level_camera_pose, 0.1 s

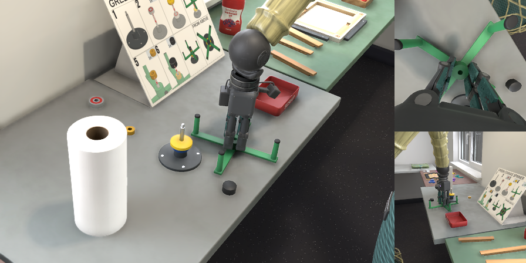R 154 745 940, 0 100 0, -8 0 -100, 31. Camera 779, 5 62 79, 100 -9 0
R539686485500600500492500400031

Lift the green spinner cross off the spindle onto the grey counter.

R539687485500600500492500400022
